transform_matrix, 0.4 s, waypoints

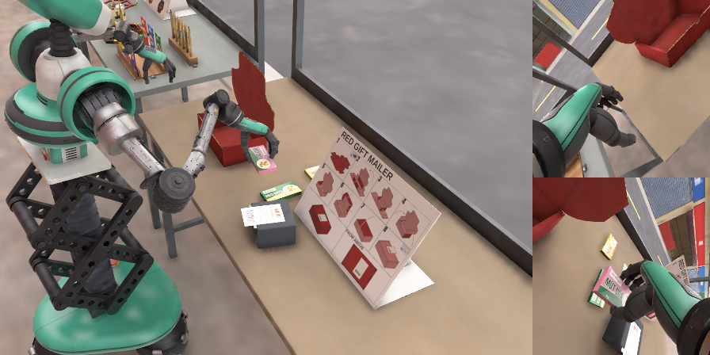R 454 -365 135, -7 -35 -93, 96 -29 4, 53, tips 13 14 124, 21 82 125, 4 82 125, -13 76 122, -28 78 109. L 443 260 139, 1 0 -100, -89 45 -1, 73, tips 15 -3 124, 21 -91 126, 4 -91 125, -13 -91 121, -28 -92 108. Base. Camera -357 -1480 1111, 48 63 -61, 80 -60 0
right matrix: 0.284 0.956 -0.069 0.454 0.890 -0.290 -0.351 -0.365 -0.356 0.039 -0.934 0.135; gripper: 0.053; thumb: 0.013 0.014 0.124; index: 0.021 0.082 0.125; middle: 0.004 0.082 0.125; ring: -0.013 0.076 0.122; little: -0.028 0.078 0.109
left matrix: -0.452 -0.892 0.012 0.443 -0.892 0.452 0.001 0.260 -0.006 -0.010 -1.000 0.139; gripper: 0.073; thumb: 0.015 -0.003 0.124; index: 0.021 -0.091 0.126; middle: 0.004 -0.091 0.125; ring: -0.013 -0.091 0.121; little: -0.028 -0.092 0.108
base: 0.000 0.000 0.000

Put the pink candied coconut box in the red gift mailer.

right matrix: 0.212 0.977 -0.036 0.496 0.912 -0.210 -0.353 -0.221 -0.352 0.042 -0.935 0.130; gripper: 0.038; thumb: 0.014 0.030 0.122; index: 0.021 0.073 0.125; middle: 0.004 0.076 0.124
left matrix: -0.452 -0.892 0.011 0.443 -0.892 0.452 -0.001 0.261 -0.004 -0.010 -1.000 0.138; index: 0.021 -0.090 0.126; middle: 0.004 -0.090 0.125; ring: -0.012 -0.091 0.121; little: -0.028 -0.093 0.108
base: 0.000 0.000 0.001
